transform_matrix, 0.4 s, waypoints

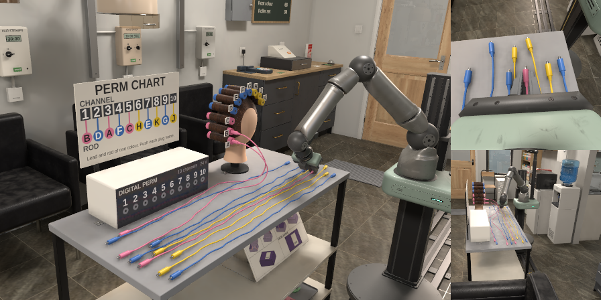R 273 -339 817, -71 0 -71, 0 100 0, 11. Base. Camera 1755 364 1429, -74 -59 -32, -63 77 4
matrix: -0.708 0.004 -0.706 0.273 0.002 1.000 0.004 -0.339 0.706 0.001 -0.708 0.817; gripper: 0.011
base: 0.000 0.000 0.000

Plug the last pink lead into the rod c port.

matrix: -0.706 -0.066 -0.705 0.274 -0.048 0.998 -0.046 -0.340 0.706 0.001 -0.708 0.837; gripper: 0.000
